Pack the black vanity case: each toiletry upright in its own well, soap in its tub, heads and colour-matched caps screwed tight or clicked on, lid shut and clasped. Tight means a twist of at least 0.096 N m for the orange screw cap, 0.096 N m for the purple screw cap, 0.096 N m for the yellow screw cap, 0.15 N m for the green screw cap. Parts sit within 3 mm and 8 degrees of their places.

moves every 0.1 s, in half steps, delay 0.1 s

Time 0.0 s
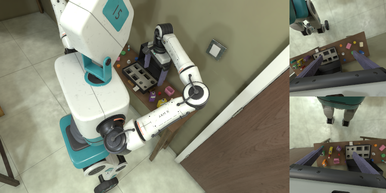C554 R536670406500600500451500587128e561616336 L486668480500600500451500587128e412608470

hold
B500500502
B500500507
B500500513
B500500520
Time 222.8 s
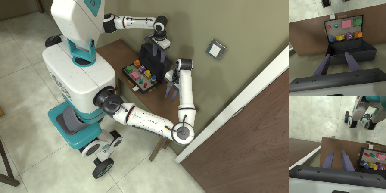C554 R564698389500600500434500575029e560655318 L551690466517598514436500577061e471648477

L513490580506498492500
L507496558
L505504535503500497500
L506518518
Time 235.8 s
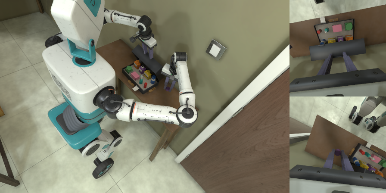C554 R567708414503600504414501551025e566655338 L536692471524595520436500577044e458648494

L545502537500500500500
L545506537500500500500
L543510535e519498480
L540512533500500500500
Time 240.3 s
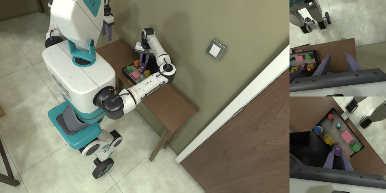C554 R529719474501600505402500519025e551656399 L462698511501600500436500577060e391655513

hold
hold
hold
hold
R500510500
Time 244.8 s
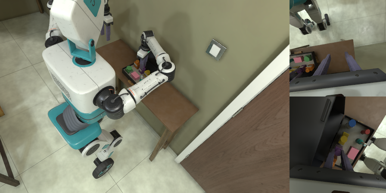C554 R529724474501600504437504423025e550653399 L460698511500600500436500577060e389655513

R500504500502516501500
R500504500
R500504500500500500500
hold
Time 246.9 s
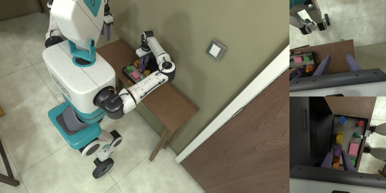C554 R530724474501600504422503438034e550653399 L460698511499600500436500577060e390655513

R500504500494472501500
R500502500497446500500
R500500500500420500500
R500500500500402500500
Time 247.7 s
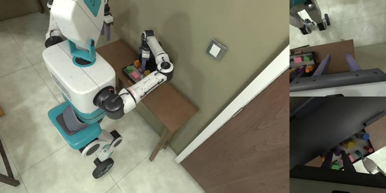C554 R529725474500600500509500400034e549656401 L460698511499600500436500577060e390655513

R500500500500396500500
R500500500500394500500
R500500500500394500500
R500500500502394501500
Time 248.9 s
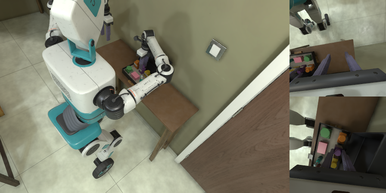C554 R530725474500600500559500580034e549659401 L460698511499600500436500577060e389655513

R500500500500394500500
R500500500500394500500
R500500500500394500500
R500502500500402500500
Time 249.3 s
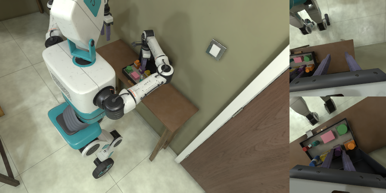C554 R530725474500600500483500598034e549660401 L460698511499600500436500577060e389655513

R500502500500440500500
R500500500500480500500
hold
hold
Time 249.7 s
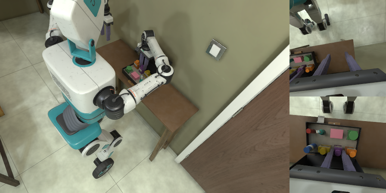C554 R530725474500600500440500580034e549661401 L460698511499600500436500577060e389655513

R500500500500500500466
hold
hold
hold
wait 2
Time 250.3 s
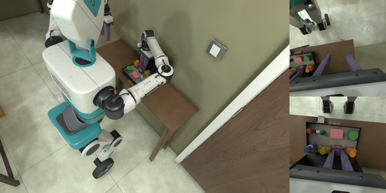C554 R530725474500600500440500580025e549661401 L460698511499600500436500577060e389655513

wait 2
R500502500500516500500
R500504500500542500500
R500506500500566500500
R500508500500582500500
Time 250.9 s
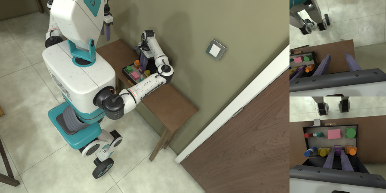C554 R530725474500600500458500591025e549661401 L460698511500600500436500577060e389655513

R500508500500590500500
R500506500500594500500
R500506500500594500500
R500506500500594500500
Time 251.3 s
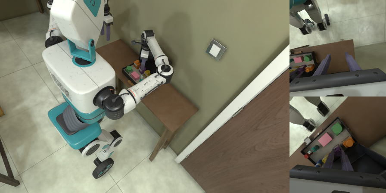C554 R530725474500600500516500599025e549660401 L460698511500600500436500577060e389655513

R500506500500594500500
R500506500500594500500
R500504500500592500500
R500504500500592500500
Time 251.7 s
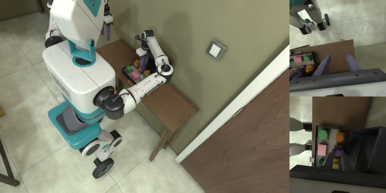C554 R530725474500600500582500557025e549660402 L460698511499600500436500577060e389655513

R500504500500594500500
R501504498500594500500
R501504498500594500500
R500504500500594500500
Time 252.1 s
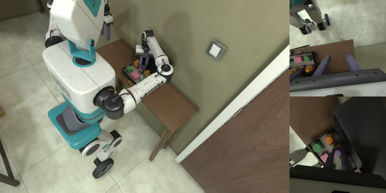C554 R530725474500600500600500491025e549660401 L460698511500600500436500577060e389655513

R500504500500594500500
R500504500500594500500
R500504500500594500500
R500504500500594500500
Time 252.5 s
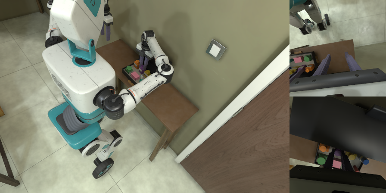C554 R530725474500600500569500428025e549659401 L460698511500600500436500577060e389655513

R501504498500594500500
R501506498500592500500
R500506500497592500500
R500506500497576500500
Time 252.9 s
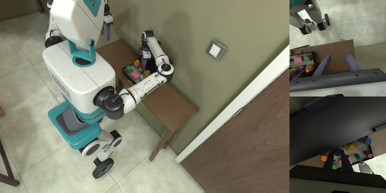C554 R530725474500600501515501401025e549658401 L460698511500600500436500577060e389655513

R501506498500554500500
R501506498500544500500
R501504498500542500500
R500504500500540500500
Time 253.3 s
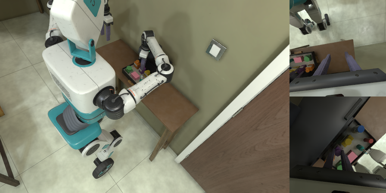C554 R530726474500600500469500405025e549658401 L460698511500600500436500577060e389655513

R501504498499540502500
R501504498499528502500
R501504498498512499500
hold
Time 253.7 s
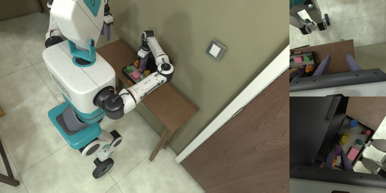C554 R529726474499600500446500416025e549658401 L460698511499600500436500577060e389655513

hold
R500500500500500500510
hold
hold
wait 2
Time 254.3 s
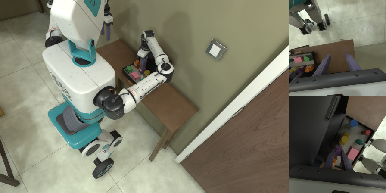C554 R529726474500600500446500416025e549658401 L460698511499600500436500577060e390655513

hold
R500494500
R501482498500502500500
R501460498
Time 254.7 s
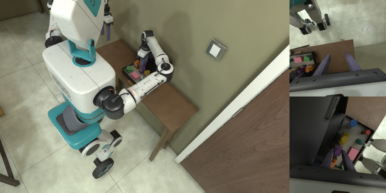C554 R529725474500600500446500416035e549657401 L460698511499600500436500577060e390655513

R501430498
R502410501
R500404500
R499414502
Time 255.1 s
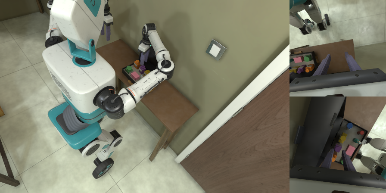C554 R530711474500600500445500417035e548650401 L460698511499600500436500577060e390655513

R499436502
R500462500
R501484498
hold
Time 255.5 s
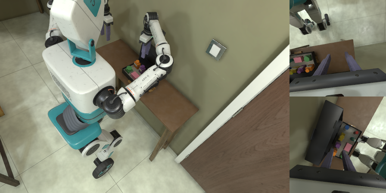C554 R530697474500600500445500416035e545643402 L460698511499600500436500577060e390655513

hold
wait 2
R500484500500500500526
R502468501500498500500
R503456503500486500500
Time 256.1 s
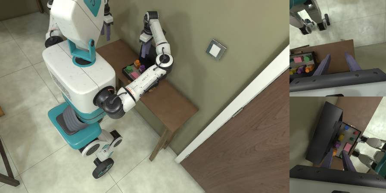C554 R530695474500600500445500416035e544643402 L460698511499600500436500577060e390655513

R505454504500470503500
R503468503502442504500
R503484503502420504500
R503492500501410506500
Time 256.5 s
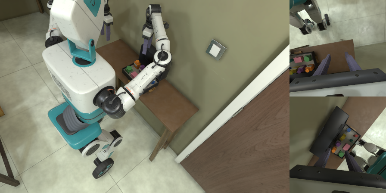C554 R530687474498600500460500408061e542639402 L460698511499600500436500577060e389655513

R502494501499408507500e489494507
R502494501499408507500
R503494500498408506500
R504496498496406505500e473490514
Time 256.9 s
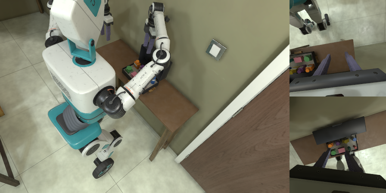C554 R531684474493600497535500407061e540639404 L460698511499600500436500577060e389655513

R504496498496406505500
R504494498497408503500
R504496498496408502500
R506494499493408502500
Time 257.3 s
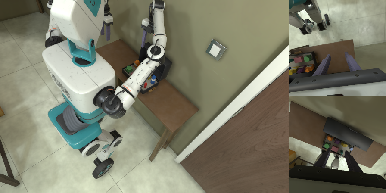C554 R532683474494599490588500452061e534638409 L460698511499600500436500577060e389655513

R507494501494408501500
R507496501496408499500
R510496500494408498500e485486503
R510496500494408498500e493482499
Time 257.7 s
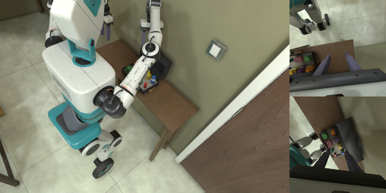C554 R533682474503599485598500521061e528637412 L460698511499600500436500577060e389655513

R507496503495406496500e503478490
R509496505495406496500e511478480
R511494506497408495500
R511496506497410495500
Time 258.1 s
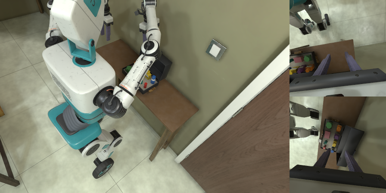C554 R535681475517598487560500580061e528633410 L460698511499600500436500577060e389655513

R509496508498408496500
R508496509499408494500
R508494509502408494500
R507494511501408496500
